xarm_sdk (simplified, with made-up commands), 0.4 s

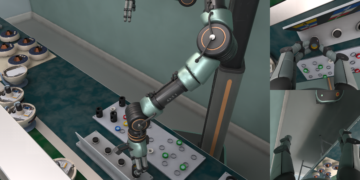R 432 -237 266, 0 0 -100, 0 100 0, 126, tips 0 -75 146, 12 74 147, -12 74 147. L 201 595 58, 0 0 -100, 61 -79 0, 21, tips 0 19 145, 12 -21 146, -12 -17 146. Base. Camera 61 1229 893, 18 -77 -61, -97 -23 1
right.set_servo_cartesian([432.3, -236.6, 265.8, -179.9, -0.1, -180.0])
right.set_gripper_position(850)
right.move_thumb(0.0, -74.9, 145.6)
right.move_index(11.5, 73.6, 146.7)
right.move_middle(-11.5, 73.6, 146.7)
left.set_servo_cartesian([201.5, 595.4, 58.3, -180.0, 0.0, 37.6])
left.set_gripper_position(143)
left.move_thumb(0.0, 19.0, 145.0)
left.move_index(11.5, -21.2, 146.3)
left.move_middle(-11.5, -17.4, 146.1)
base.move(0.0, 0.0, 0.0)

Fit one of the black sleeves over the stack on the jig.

right.set_servo_cartesian([432.6, -236.6, 265.7, -179.9, 0.0, -180.0])
left.set_servo_cartesian([199.3, 597.7, 57.6, -180.1, 0.1, -15.9])
left.set_gripper_position(42)
left.move_thumb(0.0, 10.1, 142.1)
left.move_index(11.5, -11.1, 143.2)
left.move_middle(-11.5, -13.7, 145.1)
